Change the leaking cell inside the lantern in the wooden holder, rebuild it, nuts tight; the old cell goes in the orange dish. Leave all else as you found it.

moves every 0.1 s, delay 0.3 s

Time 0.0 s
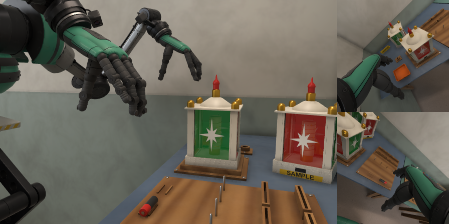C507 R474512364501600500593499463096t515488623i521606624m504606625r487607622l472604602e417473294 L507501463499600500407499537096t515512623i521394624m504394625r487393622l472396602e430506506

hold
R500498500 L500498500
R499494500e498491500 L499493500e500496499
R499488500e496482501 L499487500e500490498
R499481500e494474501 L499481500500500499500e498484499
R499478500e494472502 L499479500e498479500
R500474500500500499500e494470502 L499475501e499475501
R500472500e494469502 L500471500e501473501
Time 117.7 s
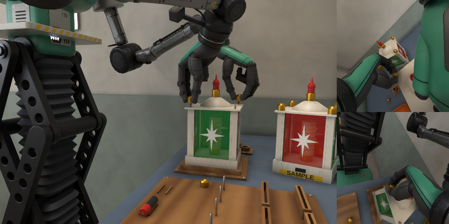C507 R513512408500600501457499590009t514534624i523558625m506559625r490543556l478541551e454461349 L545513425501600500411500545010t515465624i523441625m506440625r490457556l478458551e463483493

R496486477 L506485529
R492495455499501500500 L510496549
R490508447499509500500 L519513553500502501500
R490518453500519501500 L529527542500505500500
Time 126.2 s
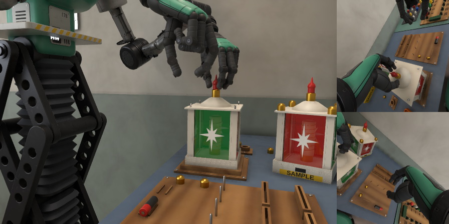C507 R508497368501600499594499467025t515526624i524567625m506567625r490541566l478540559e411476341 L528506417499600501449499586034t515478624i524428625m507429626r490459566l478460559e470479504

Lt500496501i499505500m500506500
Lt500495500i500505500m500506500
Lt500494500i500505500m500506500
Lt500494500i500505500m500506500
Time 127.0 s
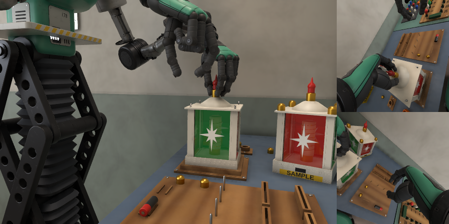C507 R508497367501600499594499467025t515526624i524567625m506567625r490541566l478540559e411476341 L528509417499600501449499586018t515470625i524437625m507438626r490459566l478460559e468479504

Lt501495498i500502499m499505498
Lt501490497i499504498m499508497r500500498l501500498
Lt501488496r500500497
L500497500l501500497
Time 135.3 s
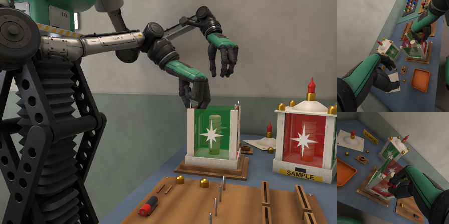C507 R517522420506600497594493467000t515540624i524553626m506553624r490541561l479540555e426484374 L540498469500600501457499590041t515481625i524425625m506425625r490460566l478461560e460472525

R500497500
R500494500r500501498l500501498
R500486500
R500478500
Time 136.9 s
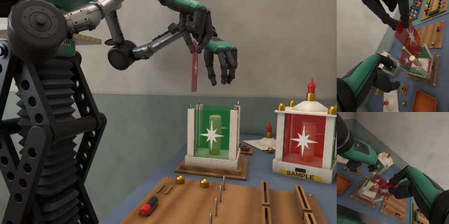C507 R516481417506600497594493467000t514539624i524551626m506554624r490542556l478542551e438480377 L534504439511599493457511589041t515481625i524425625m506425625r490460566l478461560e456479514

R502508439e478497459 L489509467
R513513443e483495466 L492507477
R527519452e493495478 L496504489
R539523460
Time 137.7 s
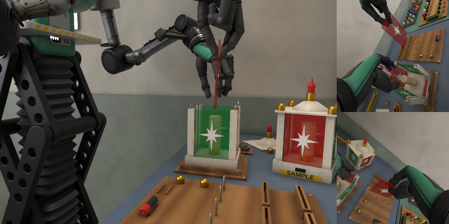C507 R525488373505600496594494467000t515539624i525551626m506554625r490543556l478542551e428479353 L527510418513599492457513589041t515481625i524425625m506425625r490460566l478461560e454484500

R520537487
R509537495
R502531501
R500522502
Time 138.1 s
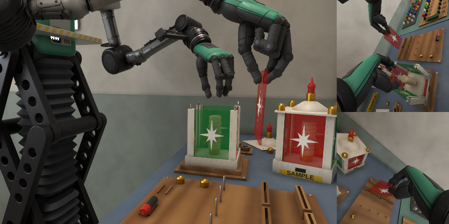C507 R540501361504600497594495467000t515539624i525551626m507554625r490543556l478542551e434476352 L527510418513599492457513590041t515481625i524425625m506425625r490460566l478461560e454484500

R500510502
hold
R500500500
L500500500
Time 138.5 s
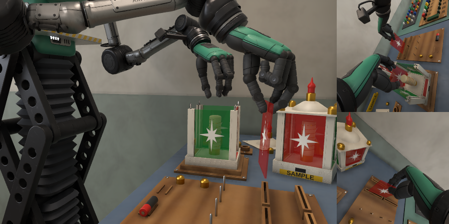C507 R541512361505600496594494467000t515539624i525551626m507554625r490543556l478542551e433477353 L527510418513599492457513590041t515481625i524425625m506425625r490460566l478461560e454484500

L500501500
R500503503497502500500 L500504500
R501507506494504499500 L500509500
R502510510492506499500 L500517500
R503512510491506500500 L501524500500499500500
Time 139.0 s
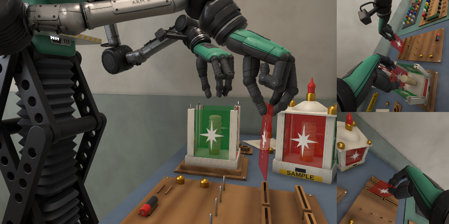C507 R541513361505600496594494467000t515539624i525551626m507554625r490543556l478542551e433477354 L527511418513599492457513590041t515481625i524425625m506425625r490460566l478461560e454484500

R503511508492505500500e508499507 L501526500
R502510505494503500500e507498501 L501525499
R501506501e504498499 L500521499
Re501499500 L500515499
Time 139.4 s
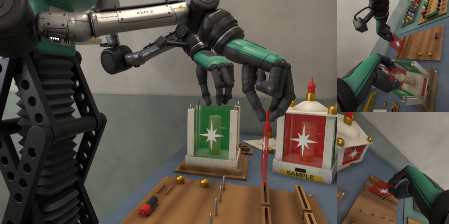C507 R542516363505599486592490461000t515539624i525551626m507554625r490543556l478542551e434478358 L528517418513599492457513589041t515481625i524425625m506425625r490460566l478461560e453484500

L500509500
L499506500t500495500i500503500m500502500
L499504500t500493500i500505500m500505500
Li500505500
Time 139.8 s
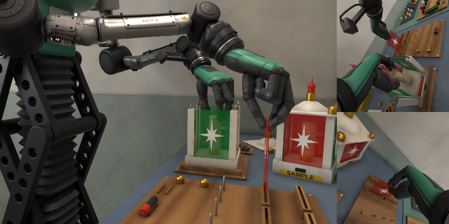C507 R543519364505598481591488459000t515539624i525551626m507554625r490543556l478542551e436478359 L528526417513599492456513589041t515481625i524425625m506425625r490460566l478461560e451485500

Lt500494500i500505500m500504500
Lt500495500i500505500m500504500
Lt500495500i500505500m500504500
Lt500500499i500501500m500505500
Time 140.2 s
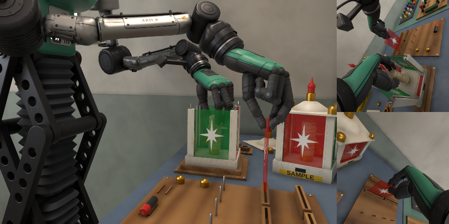C507 R543519364505598481591488459000t515539624i525551626m507554625r490543556l478542551e436478359 L528528417513599492457513589031t515475625i524429625m506429625r490460566l478461560e451485500

Lt500496499i499502500m500501500
Lt501490497i499504499m500502499r500500499l501500499
Lt501484496i499507498m500504498r500500497l501500497
Lt501484496i499508498m500506498
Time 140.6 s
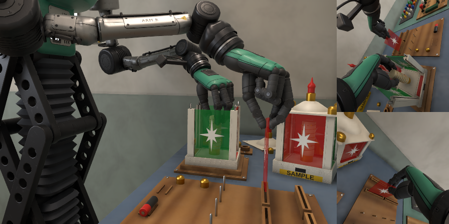C507 R543519364505598481591488459000t515539624i525551626m507554625r490543556l478542551e436478359 L528527417513599492457513589025t515473625i524433626m506433625r490460566l478461560e451485500

R500500500500501500500 Lm500506498r500500497l501500497
R501501500 Lr500500497l501500497
R501502500500501500500e504497496 Lt502486496
R501503500 Lr500500497l500500498
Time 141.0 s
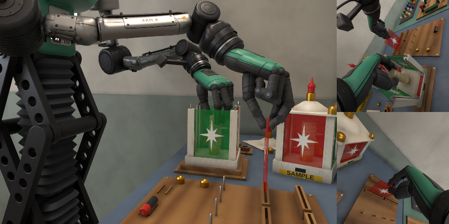C507 R543519364505598481591488459000t515539624i525551626m507554625r490543556l478542551e436478359 L528528417513599492457513589023t515471624i524433626m506432625r490460563l479461557e451485500

R501503499
R501503500 Lr500499497l500499498
R501502500
R500503500
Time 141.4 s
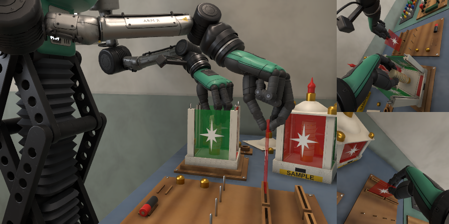C507 R543520364504598480590488458000t515539624i525551626m507554625r490543556l478542551e437477358 L528528417513599492457513589023t515471624i524433626m506432625r490460560l479461554e451485500

R499503501t504513496m499494497 Lr499499499l500499499
R500502503
R501501505
R502500504501500500500 Lr500499499l500499499
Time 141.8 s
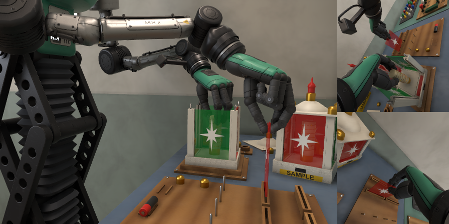C507 R544522364504598481590488458000t515539624i525551626m507554625r490543556l478542551e437477358 L528527417513599492457513589023t515471624i524433626m506432625r491459558l479460552e451485500

R500501499503500499500
R498501495505500498500
R497502493506500498500
R498501494506500498500
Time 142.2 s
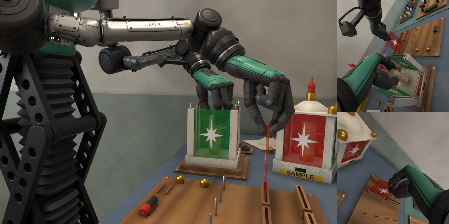C507 R544522366504598481590488458000t515539624i525552626m506554625r490543556l478542551e438477359 L528527417513599492457513589023t515471624i524433626m506432625r490459557l478459551e451485500

R498502495505500498500
R498503495504501499500
R498503495504501499500
R498503495504500499500
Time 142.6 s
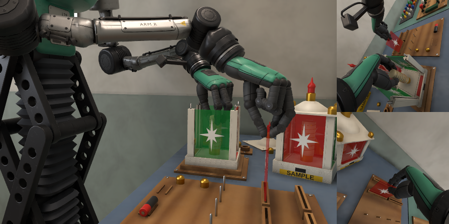C507 R543523364507599488590489457000t515539624i525552626m506554625r490543556l478542551e435478357 L528527417513599492457513589023t515471624i524433626m506432625r490458556l478458551e451485500

R498504496503500499500
R499505497
R499506499
R500506500
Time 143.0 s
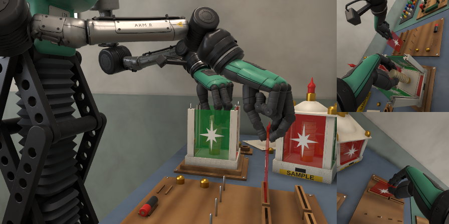C507 R543524362509599494589490456000t515539624i525551626m506554625r490543556l478542551e433478355 L528528417513599492457513589023t515471624i524433626m506432625r490458556l478458551e451485500

R500506501
R500499500
hold
R500500500
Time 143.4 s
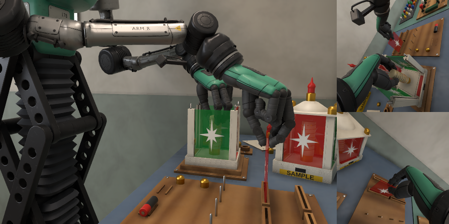C507 R542527361509599495589490456000t515539624i525551626m506554625r490543556l478542551e432478355 L528527417513599492457513589023t515471624i524433626m506432625r490458556l478458551e451485500

hold
hold
hold
Rt502511496i498495498m500495498 L500497500
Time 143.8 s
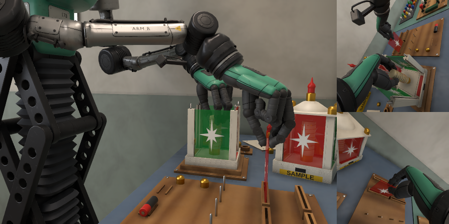C507 R542527361509599495589490456000t515539624i525551626m506554625r490543556l478542551e432478355 L528528417513599492457513589023t515471624i524433626m506432625r490458556l478458551e451485500

Rt501505498i499498499m500498499 L500495500
Rt500499500i500501500m500501500 L500490500
L500485500
Rt500498500i500502500m500502500 L500472500
R500499500t500498500i500502500m500502500 L500459500
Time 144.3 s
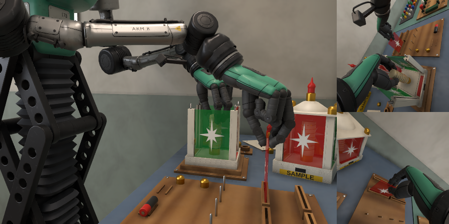C507 R542527361509599495589490456000t515539624i525552626m506554625r490543556l478542551e432478355 L528527417513599492456513589023t515471624i524433626m506432625r490458556l478458551e451485500

R500493500t501495500i500505500m500504500r500500501 L500449500
R500486500t500490500i500512500m500510500r500499502l500500503 L500447501
R500475500i499512499r500498506l500499504 L500447502e516498494
R499467501t500499500i499503499m500501500r500499504l501497506 L503448505e519497493
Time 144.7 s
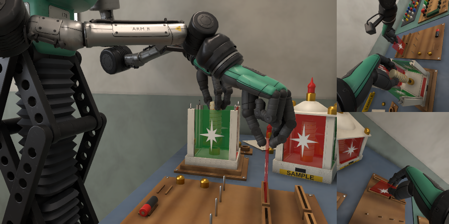C507 R542527361509599495589490456003t515537624i525554626m506556625r490543556l478542551e432478355 L528516417514599492457513589023t515471624i524433626m506432625r490458556l478458551e453484500

R496462506499499499500t500498500i499504500m500503500r500499506l501498503 L514459517e521495500
R489465514498498499500t500494500i500506500m500506500r500499505 L526473532e520492510
R479474530495497499500r500498503l500500502 L536489544499500500500e516491517
R470483543493496499500i500504500r500500502 L540501549e511491519
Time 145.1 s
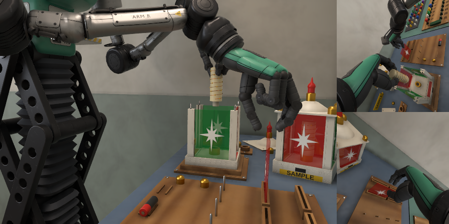C507 R542518362509599495589489456021t515528624i524565625m506565625r490541560l478541555e432477354 L528495418514599492457513589023t515471624i524433626m506432625r490458556l478458551e459483498

R465490551492496499500 L540516548e507493518
R465492552492496499500l501500501 L536528543e503494514
R472496552493496499500r500500501 L530542533t501487496m500507497r500499499e498498508
R481500552495496499500 L523552523
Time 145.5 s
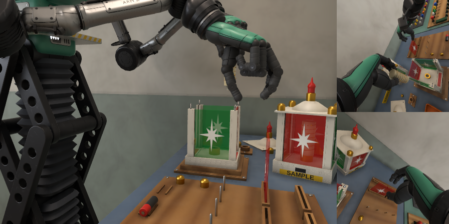C507 R535506372511599490591485460032t515523624i524570625m506570625r490540565l478540558e429479355 L541488433514599491457514589023t515471624i524433626m506432625r490458556l478458551e466480504

R493505550497498500500l500499501 L516554514
R502507546498499500500 L510549509
R509508543 L505542504
R511509539e518496527 L501536501
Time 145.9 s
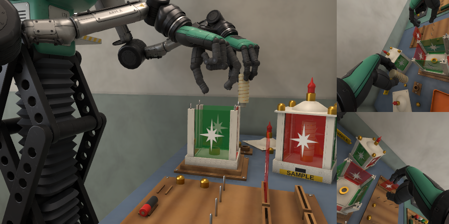C507 R524505393514597481592480467033t515523624i524571625m506571625r490540566l479540559e426482362 L554504448513599491457514589023t515471624i524433626m506433625r490457556l478458551e466479508

R510508531e516496521 L499527499
R507505521 L499518499
R503502511 L499509499
L500503500
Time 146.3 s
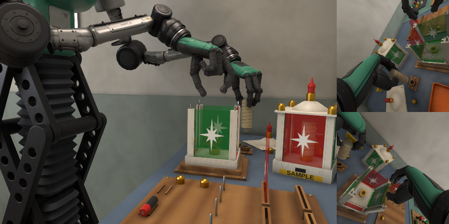C507 R527508411514597479592479468033t515522624i524571625m506571625r490540566l478539559e432482374 L557522450513599491456514589023t515471624i524434626m506433625r490457556l478458551e465480506

L500500500
hold
hold
hold
